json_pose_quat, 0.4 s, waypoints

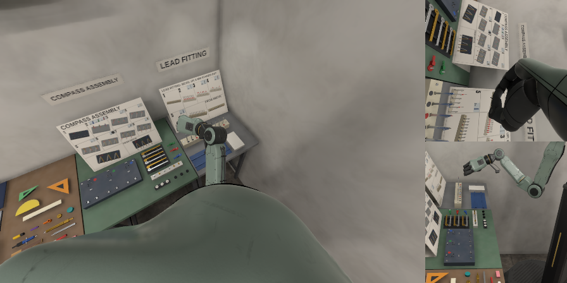R 573 269 1035, 73 24 -64, -16 97 19, 0, tips 23 48 129, 26 61 130, 8 53 80, -13 50 71. Base. Head 14 56. Camera 99 18 1651, 54 14 -83, 25 -97 0
{"arm": {"position": [0.573, 0.269, 1.035], "rotation": [0.406, -0.033, 0.905, 0.120], "gripper": 0.000, "thumb": [0.023, 0.048, 0.129], "index": [0.026, 0.061, 0.130], "middle": [0.008, 0.053, 0.080], "ring": [-0.013, 0.050, 0.071]}, "base": [0.000, 0.000, 0.000], "head": [0.250, 0.980]}

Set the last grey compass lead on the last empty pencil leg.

{"arm": {"position": [0.574, 0.273, 1.050], "rotation": [0.405, -0.034, 0.905, 0.122], "thumb": [0.024, 0.051, 0.127], "index": [0.026, 0.057, 0.128], "middle": [0.008, 0.053, 0.079]}}
